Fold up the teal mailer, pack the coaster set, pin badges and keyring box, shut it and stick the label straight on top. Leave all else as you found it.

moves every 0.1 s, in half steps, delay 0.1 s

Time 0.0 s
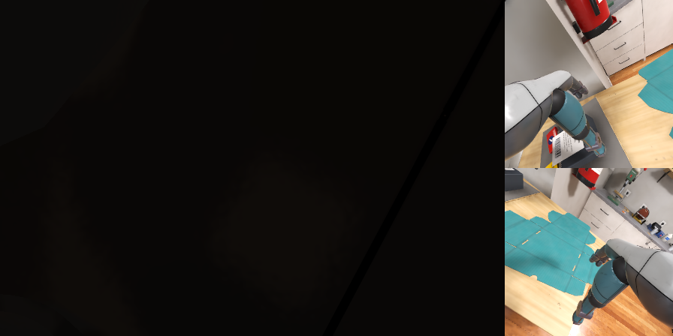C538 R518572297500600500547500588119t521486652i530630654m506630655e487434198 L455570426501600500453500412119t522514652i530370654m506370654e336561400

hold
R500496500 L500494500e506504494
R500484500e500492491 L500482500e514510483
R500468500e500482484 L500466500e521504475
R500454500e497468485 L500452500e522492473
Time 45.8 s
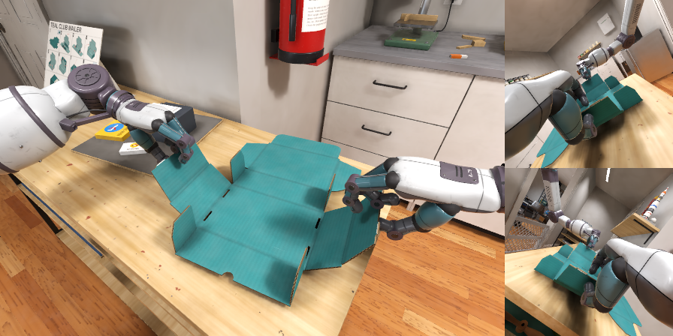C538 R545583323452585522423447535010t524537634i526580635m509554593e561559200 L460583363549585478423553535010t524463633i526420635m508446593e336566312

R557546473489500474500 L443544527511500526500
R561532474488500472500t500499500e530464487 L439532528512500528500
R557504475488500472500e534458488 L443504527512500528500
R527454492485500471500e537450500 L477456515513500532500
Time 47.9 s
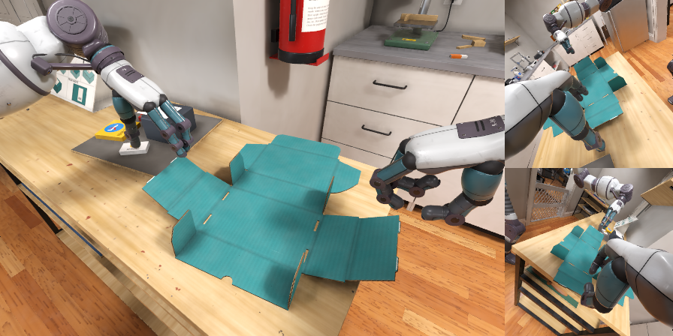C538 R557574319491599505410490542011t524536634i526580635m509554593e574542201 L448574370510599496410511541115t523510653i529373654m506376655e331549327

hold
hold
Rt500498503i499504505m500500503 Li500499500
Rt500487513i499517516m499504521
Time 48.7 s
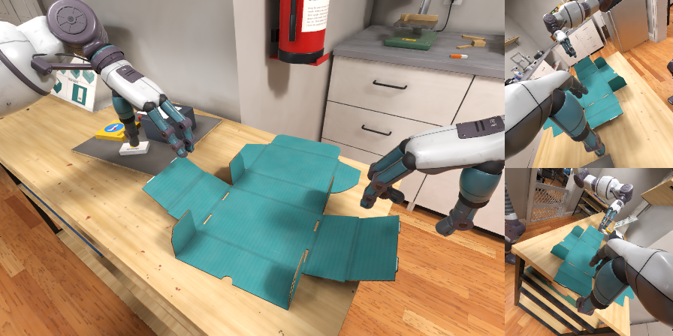C538 R557574319491599505410490542068t524509653i526616655m506578640e574542201 L448574370510599496410511541119t522513652i530370653m506370654e331549327

Rt499491499m500527502
Rt498495499m500511499
hold
R492500500t499507501i500494501m500496500 L504500501t499493501i500505501m500503500
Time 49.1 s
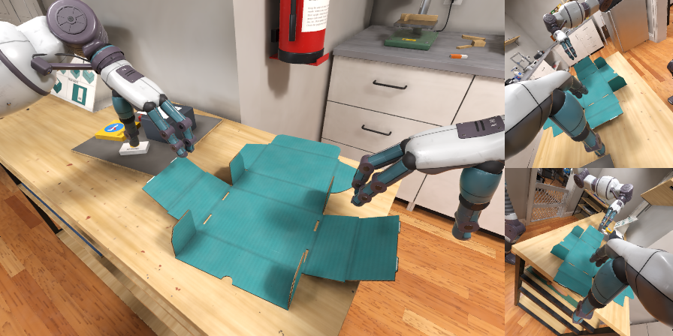C538 R557574319491599505410490542119t522487652i529629653m505629654e574542201 L448574370510599496410511541119t522513652i530370653m506370654e331549327

R469500500502500499500t500510501i500490501m500492500 L514500504t499490501i500508501m500506500
R438500501505500496500t500513501i500488501m500489500 L527500507501500502500t500488501i500510501m500509500
R405498502507500494500t500511500i500489500m500489500 L540502509t500489500i500510500m500510500
R383496504509500493500t500511500i500490500m500489500 L551502512502500501500t500489500i500510500m500511500
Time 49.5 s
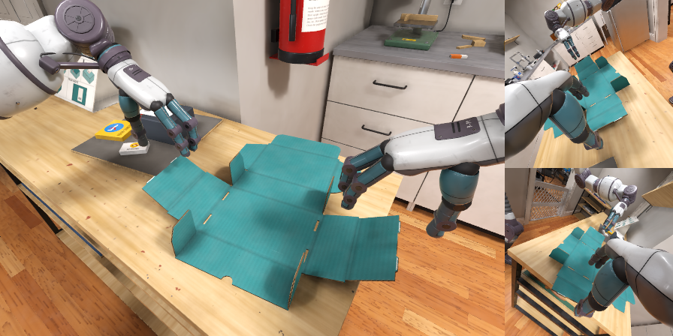C538 R548574319493599507409491541099t522499653i529618655m505620654e574543200 L452574371509599496409510541103t522502653i530380655m506377654e334549329

R372496503511500495500t500511500i500490500m500489500 L554502514502500501500t500489500i500511500m500511500
R372496503513500494500t500511500i501490500m500489500 L554500514t500489500i500511500m500511500
R373498507513502494500t500511500i501489500m500489500 L554500514501500502500t500489500i500511500m500511500
R372500511511502495500t500510500i500489500m500489500 L556500513501500502500t500489500i500511500m500511500
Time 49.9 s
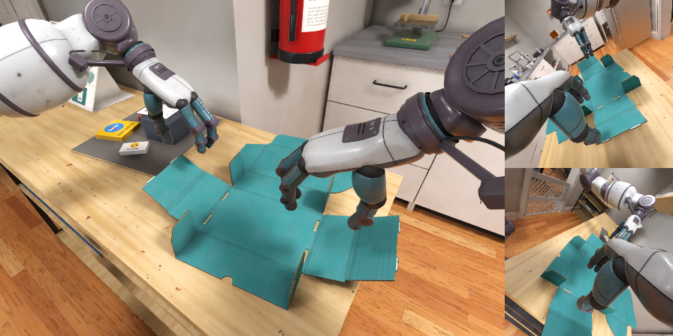C538 R522573320498599514409493541072t522512653i530604655m506606654e570548199 L463575374508600496409509541075t522488653i530394655m506391654e344551333

R373502515511500495500t500510500i500489500m500489500 L556502513502500501500t500490500i500511500m500511500
R374504517513500494500t500509500i500489500m500489500 L554502516502498501500t500491500i500511500m500511500
R375506521513500494500t500509500i500489500m500489500 L556502513502500501500t500492500i500511500m500511500
R376508525513500494500t500509500i500489500m500489500 L554500514502500501500t500492500i500511500m500511500
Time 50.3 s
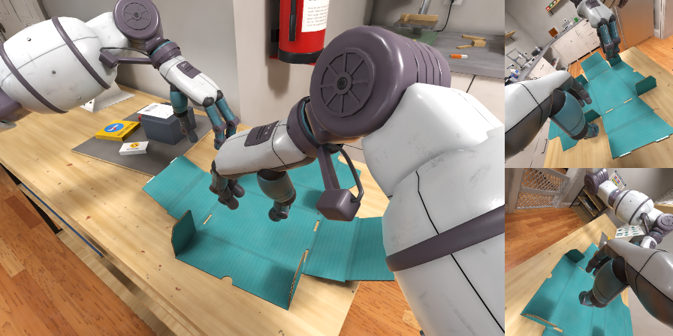C538 R496574324503597522409494542047t522524653i530590655m506592654e563556206 L475575376506600497409507541049t521476653i530408655m506405654e356551336

R375510527513500494500t500509500i500495500m500490500 L551504512t500491500i500506500m500511500
R383514527513500494500t500504500i500495500m500495500 L545508512502500501500t500491500i500506500m500505500
R404522521511500495500t500504500m500497500 L534512509t500497500i500504500m500505500
R432530515509500495500t500501500i500498500 L523516506t500497500m500503500
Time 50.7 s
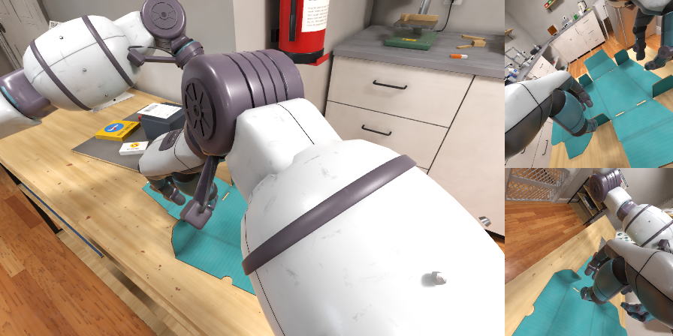C538 R471576330508595530409495541029t522533653i530582655m506581654e551566218 L485576379505600498409505542029t521466653i530418655m506416654e367550339

R467536507t500508498i500495498m500497499 L513524501t500497499i500504499
R490532501t500502500i500499500m500499500 L506526498t500501500i500501500m500501500
R502518499t500504499i500497500m500499500 L502522499t500499500i500499500
R502506499t500497501i500503501m500501501 L500514500i500499500m500501500
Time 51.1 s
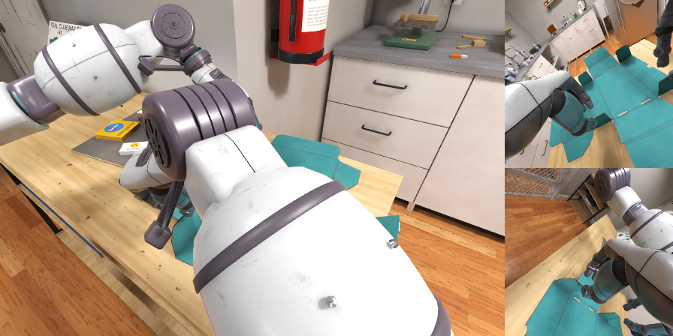C538 R465583331510594533409495541022t522537653i530579654m506580654e545571220 L488581379505600498409505542025t521465653i530421655m506419654e370551339

Rt500499500i500501500
Ri500502500 L498502501
hold
hold
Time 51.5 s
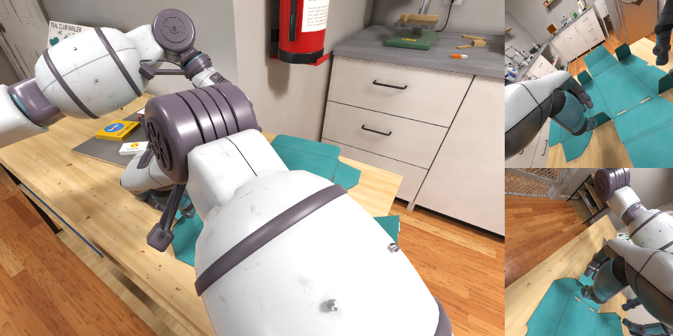C538 R465583331510594533409495541024t522536653i530580654m506580655e545571219 L487582379505600498409505542024t522464653i530420654m506420654e370552338

hold
R500508500m500499500 L500508500
R500518500t500503500i500496500m500496500e493510490 L500518500t500496500i500504500m500504500
R500528500t500502500i500499500m500499500 L500528500t500497500i500501500m500501500
R500534500t501510497i500494498m500496498 L500534500t501489497i500507498m500503499
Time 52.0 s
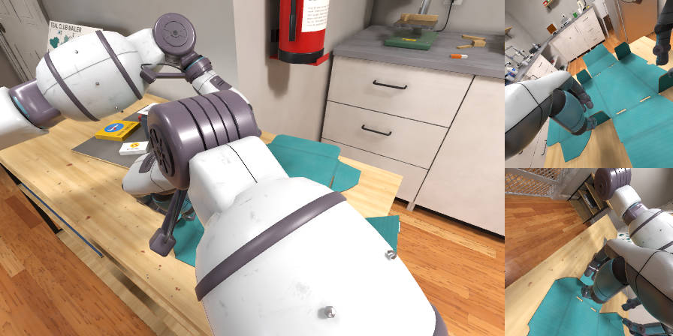C538 R465585331509594533409495541021t522537653i530578655m506578655e544571218 L487585379505600498409505542020t522462653i530422654m506422654e370552338

R501538502t499501500i500498500m500498500 L500538500t500499500i500502500m500502500
R500540500t500501500i500499500m500499500 L499538498t500495498i500503499m500502499
R500530500t500507498i500495499m500497499 L500530500500498500500t501489497i500507498m500504499
R502522499t500499501i500500501m500499500 L500522500t499503501i500498501m500499501
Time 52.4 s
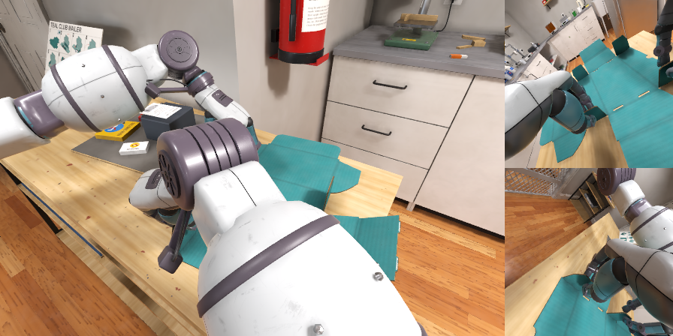C538 R465593331509594533409495541015t522540652i530576654m506576654e543573215 L487592379505600498409505542011t522457652i530426653m506424654e370555336

Rt500501500i500499500m500499500 L500512500t500498500i500501500m500501500
R500504500500502500500t501507498i500495498m500497499 Lt500498500i500502500m500502500
R500500500t500498501i499500500m500501500 Lt500504501i500498500m499500500
Ri500503501 Li500497502m500499501
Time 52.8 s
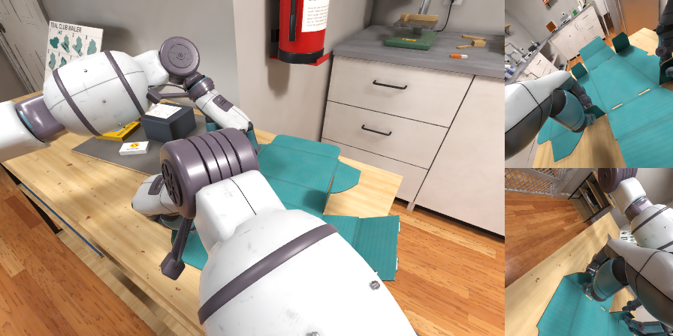C538 R465595332510594533409495542005t522546651i530571653m506573653e542574214 L488595379505600498409505541005t522452651i530429653m506426654e370556335

Lt499507502
Rt499500501i500500501m500498501 Lt499499501i500501500m500503500
Rt500504500i500496500m500496500 Lt500496501i500506500m500505500
Rt500505500i500495500m500496500 Lt500495500i500506500m500505500
